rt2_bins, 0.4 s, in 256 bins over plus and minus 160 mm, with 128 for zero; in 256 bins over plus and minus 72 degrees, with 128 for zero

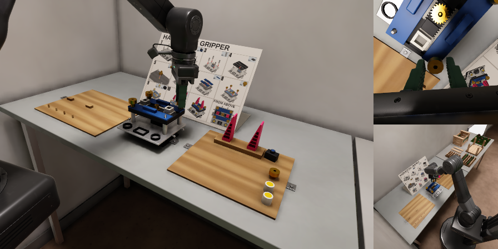R 536 -266 111, 0 0 -100, 86 51 0, 34. Base. Camera -116 -477 399, 85 24 -47, 31 -95 7

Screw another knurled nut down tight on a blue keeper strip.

0 128 128 128 128 128 163 255 128 128 128
